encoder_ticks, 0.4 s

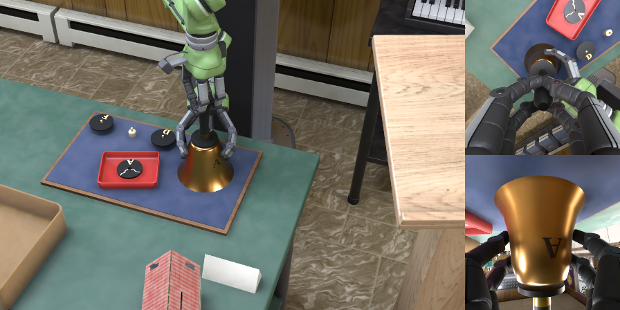R joints -23 -8 15 81 133 48 121, 594 -78 72, 81 -5 -58, 6 100 0, 79, tips 19 -49 147, 18 46 146, -18 40 147, -18 -43 147. L joints -28 38 40 19 139 120 -165, 596 -79 213, 0 0 -100, -88 -47 0, 0, tips 19 4 145, 18 -5 146, -18 -4 146, -18 5 146. Torso joints 790. Base. Camera 1614 -53 1065, -71 2 -70, 2 100 1
1782,1957,2216,2969,3564,2597,3420,79,19,-49,147,18,46,146,-18,40,147,-18,-43,147,1726,2480,2503,2267,3632,3409,176,0,19,4,145,18,-5,146,-18,-4,146,-18,5,146,790,0,0,2048

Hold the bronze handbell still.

1781,1959,2213,2966,3561,2592,3425,64,19,-28,146,18,11,140,-18,13,142,-18,-12,141,1724,2483,2488,2281,3628,3413,260,0,19,13,146,18,-12,147,-18,-12,147,-18,12,147,790,0,0,2048
